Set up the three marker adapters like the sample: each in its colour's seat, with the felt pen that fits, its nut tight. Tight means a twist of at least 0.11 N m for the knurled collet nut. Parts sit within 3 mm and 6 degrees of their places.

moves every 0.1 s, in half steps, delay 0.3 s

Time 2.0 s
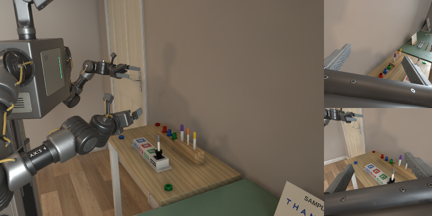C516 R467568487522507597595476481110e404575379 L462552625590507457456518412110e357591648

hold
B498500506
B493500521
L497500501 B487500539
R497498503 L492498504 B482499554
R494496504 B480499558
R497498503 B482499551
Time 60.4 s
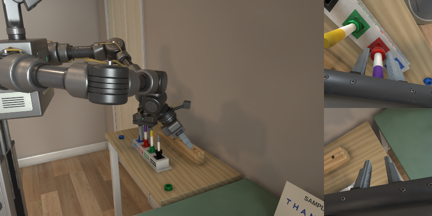C516 R526598482557581509516500401029e469527418 L480623552500600500406500535036e444519590

L499500502500384500500
L499500502500384500500
L500500500500384500500e499518504
L498500499500386500500e500504500
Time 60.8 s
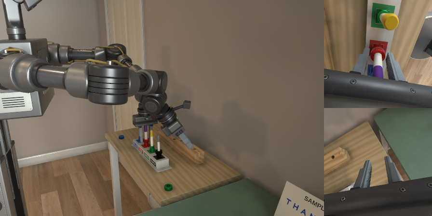C516 R526598482557581509516500401029e469527418 L480623552500600500416500445036e443527594

L500498500500384500500e503500497
L500498500500384500500e500498500
L500498500500384500500e500500500
L500500500500386500500e501502498
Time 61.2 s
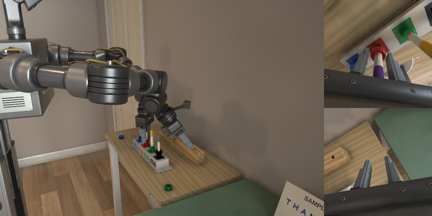C516 R526598482557581509516500401029e469527418 L479623552500600500474500403036e443529595

L500500500500384500500e501500498
L500500500500384500500e500504500
L500500500500384500500e500502500
L500500500500386500500e501496498
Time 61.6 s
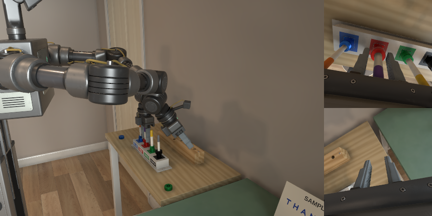C516 R526598482557581509516500401029e469527418 L480623552500600500563500422036e443530594

L498500499500386500500e501498498
L498498499500384500500e499504502
L500498500500384500500e501496498
L499500502499384502500e500500500
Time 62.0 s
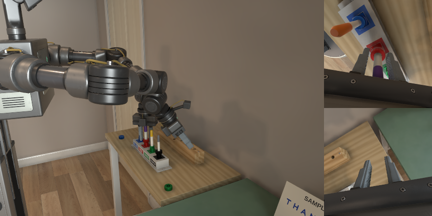C516 R526598482557581509516500401029e469527418 L480623552500600500600500495036e443530594

L500500500500386500500e497498501
L500500500500384500500e500502500
L500500500500408500500e500500500
L500500500500454500500
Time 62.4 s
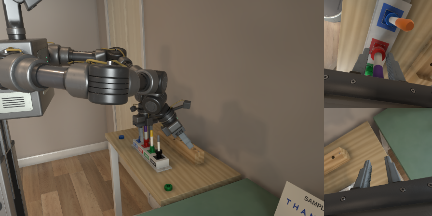C516 R526598482557581509516500401029e469527418 L480623552500600500571500571036e443530594

L499500502500488500500
hold
L500500500500500500490
L498500499
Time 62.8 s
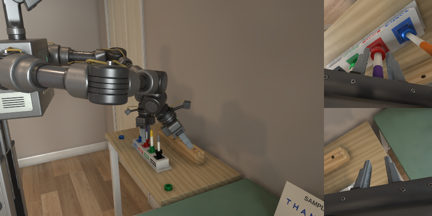C516 R526598482557581509516500401029e469527418 L480623552500600500536500593036e443530594

hold
hold
L500500500500526500500
L500500500500570500496
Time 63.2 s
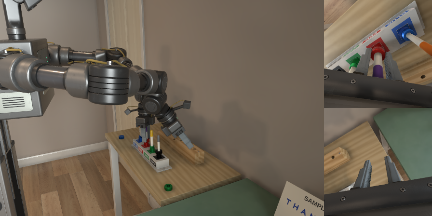C516 R526598482557581509516500401029e469527418 L480623552500600500535500594029e443530595

L500500500500602500500e504470489
L498500499500614500500
L498502499500616500500
L498502499500616500500
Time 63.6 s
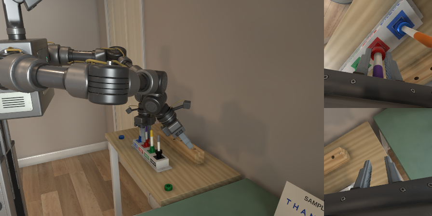C516 R526598482557581509516500401029e469527418 L480623552500600500563500578029e443528594

L497502501500616500500
L499502502500616500500
L500502500502616501500e503494492
L500502500500614500500e500506500
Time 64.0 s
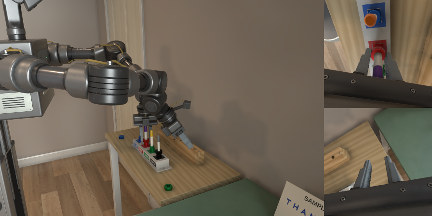C516 R526598482557581509516500401029e469527418 L480623552500600500600500505029e444522592

L500502500500616500500e501506503
L500502500500616500500e502502501
L500502500500616500500e501500498
L500502500500616500500e500502500
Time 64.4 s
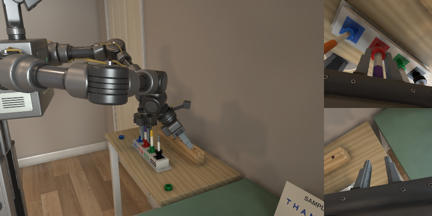C516 R526598482557581509516500401029e469527418 L480623552500600500563500422029e444520590

L500502500500614500500e501504503
L500502500500616500500e502498501
L500502500500616500500e502498501
L500502500500616500500e501504503
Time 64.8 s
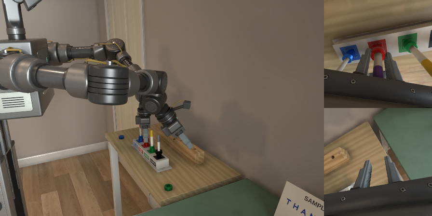C516 R526598482557581509516500401029e469527418 L480623552500600500484500401029e444520590

L500502500500614500500e501502503
L500502500500616500500e500500500
L500502500500616500500e501500503
L500502500500616500500e501502503
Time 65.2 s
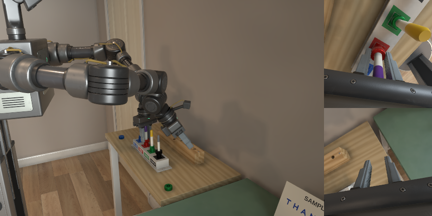C516 R526598482557581509516500401029e469527418 L480623552500600501422501438029e444520590

L500502500499616502500e502502501
L500502500499616502500e501500498
L498502499500592500500
L498502499500546500500
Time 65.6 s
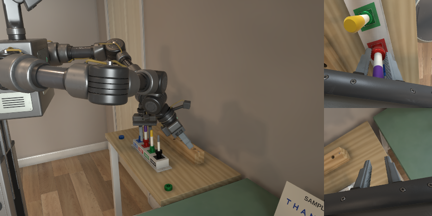C516 R526598482557581509516500401029e469527418 L480623552500600500401500516029e444520590

hold
hold
L498502499500500500510
L498502499500500500508
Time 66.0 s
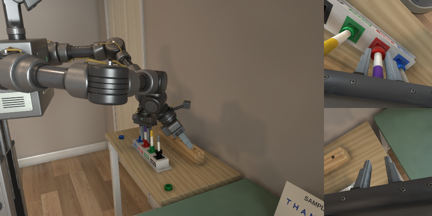C516 R526598482557581509516500401029e469527418 L480623552500600500422500563029e444519590

hold
L500500500
L500498500500490500500
L500498500500452500500
L500500500500412500500
